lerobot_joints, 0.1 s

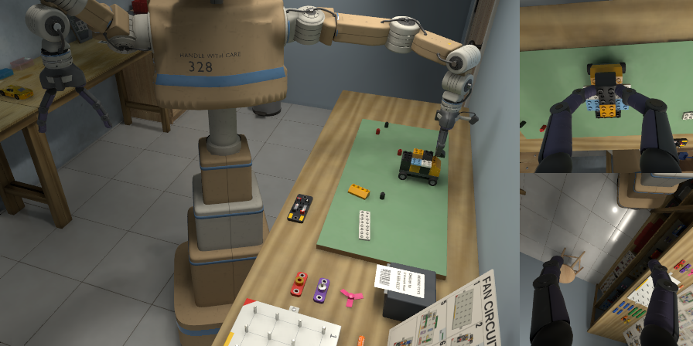R joints -37 147 45 86 -84 42 37, 403 -369 403, 0 0 -100, 0 100 0, 126, tips 0 -74 146, 0 74 147. L joints 68 81 -77 51 -81 3 -150, 243 693 140, 0 0 -100, 87 -50 0, 25, tips 0 20 145, 0 -21 146. Torso joints 585. Base. Camera 1369 -84 892, -81 13 -57, 16 99 0
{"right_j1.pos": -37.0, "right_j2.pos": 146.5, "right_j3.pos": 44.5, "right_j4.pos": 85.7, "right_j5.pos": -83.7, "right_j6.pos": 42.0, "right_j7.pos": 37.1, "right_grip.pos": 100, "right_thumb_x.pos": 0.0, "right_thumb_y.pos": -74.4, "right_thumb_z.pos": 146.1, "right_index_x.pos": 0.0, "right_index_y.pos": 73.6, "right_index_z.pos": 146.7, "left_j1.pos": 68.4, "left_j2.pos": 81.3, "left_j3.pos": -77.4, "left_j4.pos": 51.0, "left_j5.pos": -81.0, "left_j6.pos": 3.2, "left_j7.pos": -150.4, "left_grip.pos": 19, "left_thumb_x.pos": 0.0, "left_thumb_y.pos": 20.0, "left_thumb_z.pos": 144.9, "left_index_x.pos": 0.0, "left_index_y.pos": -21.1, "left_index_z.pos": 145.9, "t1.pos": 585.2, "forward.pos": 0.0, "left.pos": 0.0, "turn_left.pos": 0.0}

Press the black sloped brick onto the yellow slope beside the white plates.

{"right_j1.pos": -37.0, "right_j2.pos": 146.5, "right_j3.pos": 44.5, "right_j4.pos": 85.7, "right_j5.pos": -83.7, "right_j6.pos": 42.0, "right_j7.pos": 37.2, "right_grip.pos": 100, "right_thumb_x.pos": 0.0, "right_thumb_y.pos": -74.4, "right_thumb_z.pos": 146.1, "right_index_x.pos": 0.0, "right_index_y.pos": 73.6, "right_index_z.pos": 146.8, "left_j1.pos": 65.8, "left_j2.pos": 80.7, "left_j3.pos": -77.9, "left_j4.pos": 50.6, "left_j5.pos": -78.1, "left_j6.pos": 4.9, "left_j7.pos": -149.8, "left_grip.pos": 8, "left_thumb_x.pos": 0.0, "left_thumb_y.pos": -8.4, "left_thumb_z.pos": 131.2, "left_index_x.pos": 0.0, "left_index_y.pos": 21.1, "left_index_z.pos": 121.9, "t1.pos": 585.2, "forward.pos": 0.0, "left.pos": 0.0, "turn_left.pos": 0.0}
